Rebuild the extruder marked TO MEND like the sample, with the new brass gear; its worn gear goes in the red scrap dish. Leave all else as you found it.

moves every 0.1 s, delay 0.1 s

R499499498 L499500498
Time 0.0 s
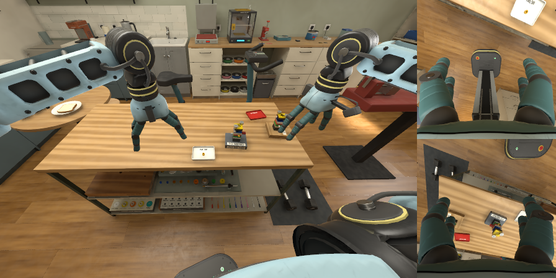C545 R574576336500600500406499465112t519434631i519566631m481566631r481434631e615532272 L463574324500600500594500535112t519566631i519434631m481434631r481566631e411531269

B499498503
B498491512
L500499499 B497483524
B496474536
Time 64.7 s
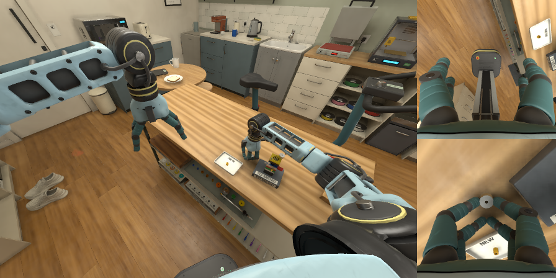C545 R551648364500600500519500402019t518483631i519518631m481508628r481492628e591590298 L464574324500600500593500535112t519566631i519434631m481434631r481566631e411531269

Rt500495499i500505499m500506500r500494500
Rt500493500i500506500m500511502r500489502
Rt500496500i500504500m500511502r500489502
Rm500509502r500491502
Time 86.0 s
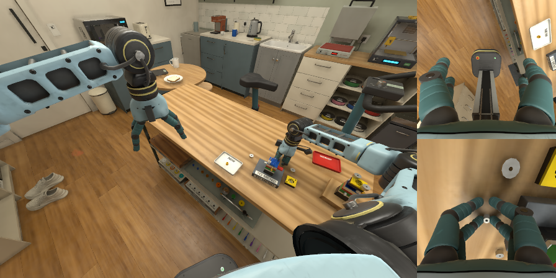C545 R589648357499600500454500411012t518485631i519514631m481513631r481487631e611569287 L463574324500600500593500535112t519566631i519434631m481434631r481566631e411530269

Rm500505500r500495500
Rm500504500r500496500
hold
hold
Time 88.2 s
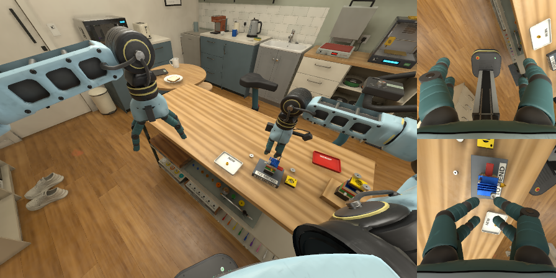C545 R561612342500600501454501411021t518481631i519519631m481519631r481481631e614556286 L463574324500600500593500536112t519566631i519434631m481434631r481566631e411530269

hold
hold
hold
hold
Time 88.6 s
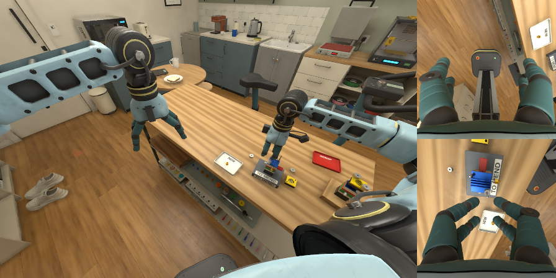C545 R560612341500600500454500411021t518481631i519519631m481519631r481481631e614556286 L463574324500600500593500535112t519566631i519434631m481434631r481566631e411530269

R499509498
R498518497
R498525497
R499527498
R499523498500500500500
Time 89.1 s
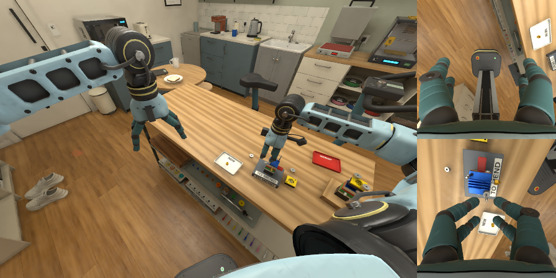C545 R560617340500600500454500411021t518481631i519519631m481519631r481481631e613558286 L463574324500600500593500536112t519566631i519434631m481434631r481566631e411530269

R499518498
hold
R500505499
R500501499
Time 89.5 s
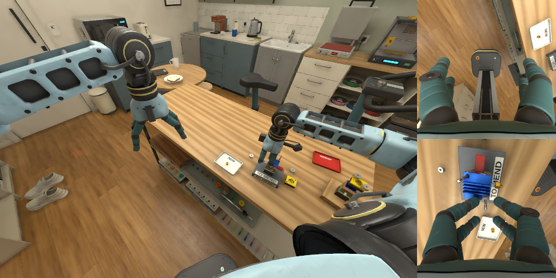C545 R559623340500600500455500411021t518481631i519519631m481519631r481481631e613560286 L463574324500600500593500535112t519566631i519434631m481434631r481566631e411530269

Rt500506500i500495500m500496501r500504501
hold
Rt500506500i500495500m500496500r500504500
Ri500496500m500495500r500505500
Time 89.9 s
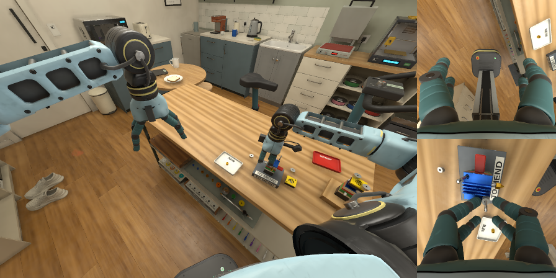C545 R559623340500600500454500411013t518486631i519515631m481516631r481484631e613560286 L463574324500600500593500536112t519566631i519434631m481434631r481566631e411530269

Rt500504498i500495498m500494498r500506498
Rt500506497i500491496m500490496r500510496
R500498498t500504498i500494497m500495497r500505497
R500489498t500504499i500494498m500497499r500504499
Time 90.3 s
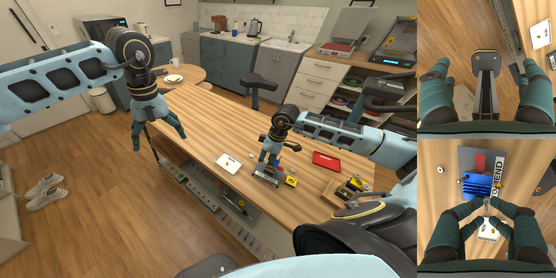C545 R559623340500600500455500411007t518489630i519512630m481508629r481491629e613560286 L463574324500600500593500535112t519566631i519434631m481434631r481566631e411530269

R500478498t500505499i500494498m500499500
R500468499
R500463499i500493497m500498499
R501468500
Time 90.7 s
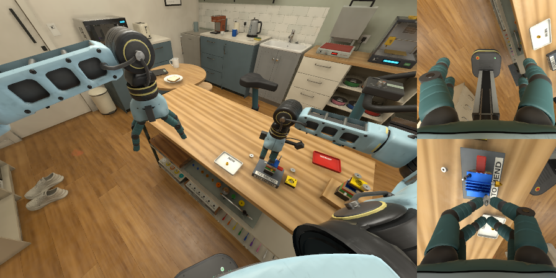C545 R560617340500600500454500411007t518489631i519513631m481508629r481493629e614557286 L463574324500600500593500535112t519566631i519434631m481434631r481566631e411530269

R503478504
R507496514
R512512525i500494498m500499500
R516527536t500504498m500500501
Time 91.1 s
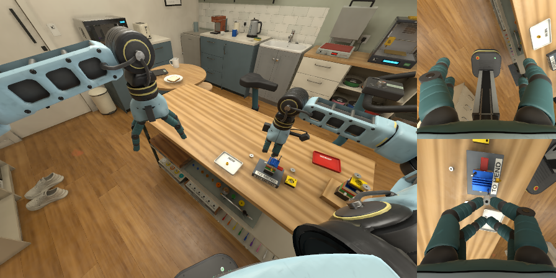C545 R561611343500600500455500411007t518489631i519512630m481507628r481493629e613561288 L463574324500600500593500535112t519566631i519434631m481434631r481566631e411531269

R520537543
R521544546
R521548546
R520551545i500492497m500498499r500501499
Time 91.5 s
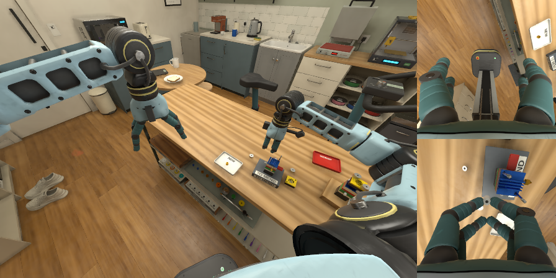C545 R567622357499600499454499411007t518489631i519513631m481508629r481493629e606574293 L463574324500600500593500535112t519566631i519434631m481434631r481566631e411530269

R519552542t500505498
R516549535r500502499
R512543526501500498500i500491497m500497499
R508534517t500506498i500490496m500496498r500503498
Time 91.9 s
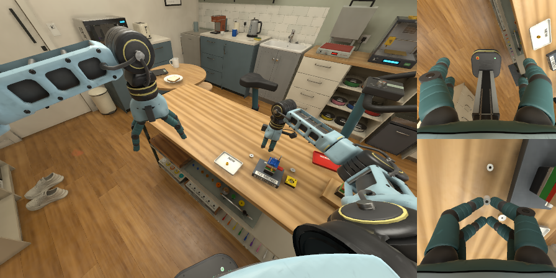C545 R573638370499600499454498411007t518489630i519513631m481507629r481493629e597582299 L463574324500600500593500535112t519566631i519434631m481434631r481566631e411530269

R505525510r500504498
R503517505r500503499
R501512502
hold
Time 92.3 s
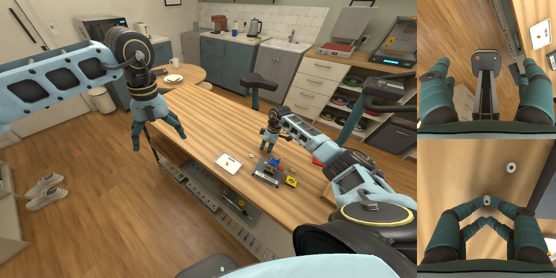C545 R575647374500600499454499411007t518489631i519512631m481506628r481493628e593584300 L463574324500600500593500535112t519566631i519434631m481434631r481566631e411530269

hold
Rt500505498i500491497m500498499r500502499
hold
Ri500492497m500499499
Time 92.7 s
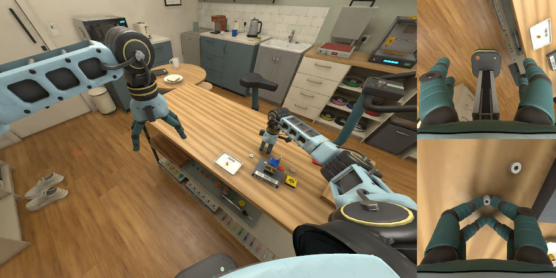C545 R575648374500600500454500411007t518489631i519512631m481506629r481493629e593585300 L463574324500600500593500535112t519566631i519434631m481434631r481566631e411530269

hold
Rt500503499i500494498m500499500r500501500
Rt500501500i500498500m500499500
Rt500499500i500501500m500501500r500499500
Rt500497500i500503500m500503500r500497500
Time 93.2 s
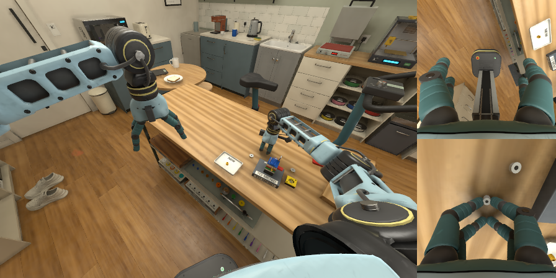C545 R575648374500600500454500411009t518488631i519513631m481507629r481493629e593584300 L463574324500600500593500535112t519566631i519434631m481434631r481566631e411530269

Rt500495500i500505500m500505500r500494500
Rt500493500i500506500m500508501r500492501
Rt500495500i500504500m500508502r500492502
Rm500506502r500494502
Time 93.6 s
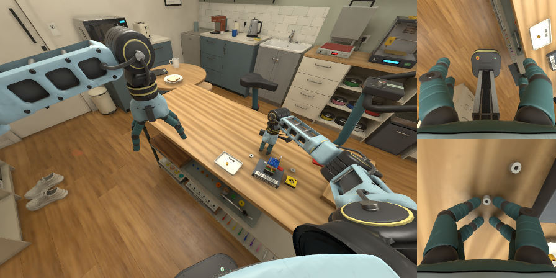C545 R575648374500600500454500411021t518482631i519519631m481514630r481485630e593584300 L463574324500600500593500535112t519566631i519434631m481434631r481566631e411530269

Rm500504501
Rr500498501
R499497498m500502500r500498500
R499488498
R499476497t500494500i500506500m500507500r500493500
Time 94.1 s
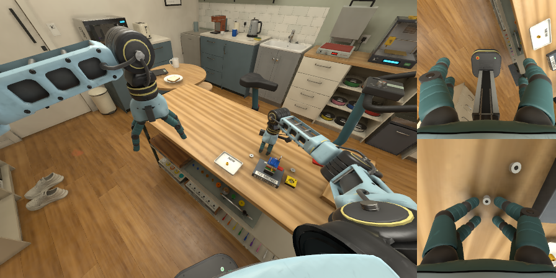C545 R575648374500600500454500411022t518481631i519519631m481518631r481482631e594584300 L463574324500600500593500535112t519566631i519434631m481434631r481566631e411530269

R499459492t500485500i500515500m500515500r500485500
R498446485500501500500
R496441472500503500500
R494441461500504501500
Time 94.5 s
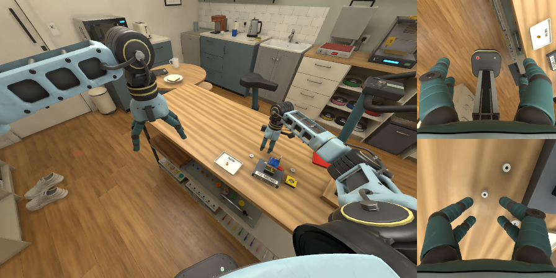C545 R574635372500600500454500411047t518468631i519532631m481531631r481469631e599579298 L463574324500600500593500535112t519566631i519434631m481434631r481566631e411530269

R493447450500505501500r500498500
R492452443500505501500
R490460438499505500500
R488467437498505500500
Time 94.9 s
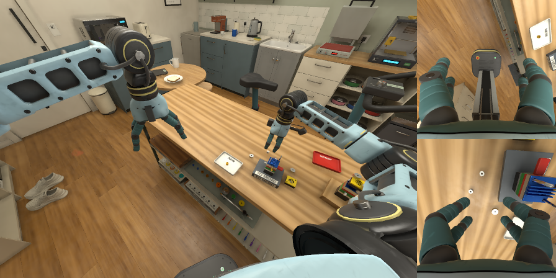C545 R573619358500600502449502414051t518466631i519534631m481533631r481466631e612563288 L463574324500600500593500536112t519566631i519434631m481434631r481566631e411530269

R488479444498504500500
R490489456498504501500
R494496471
hold
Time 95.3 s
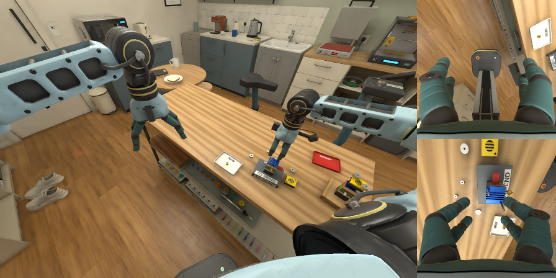C545 R569612342501600502445502416052t518466631i519534631m481533631r481466631e615539281 L463574324500600500593500536112t519566631i519434631m481434631r481566631e411531269

hold
hold
hold
hold
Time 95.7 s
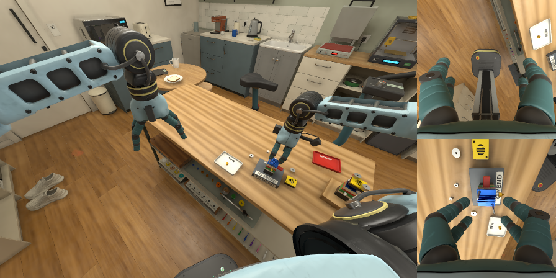C545 R569612339500600500444500417052t518466631i519534631m481533631r481466631e614538280 L463574324500600500593500535112t519566631i519434631m481434631r481566631e411530269

R500507498
R500515499
R500525499499500500500
R500531499
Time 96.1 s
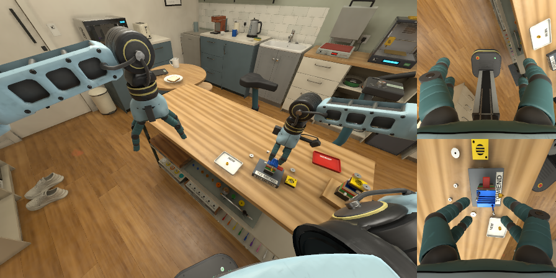C545 R569615339500600500444500417052t518466631i519534631m481533631r481466631e614540281 L463574324500600500593500535112t519566631i519434631m481434631r481566631e411530269

R500531498
R499527498
R499520498
R499514498
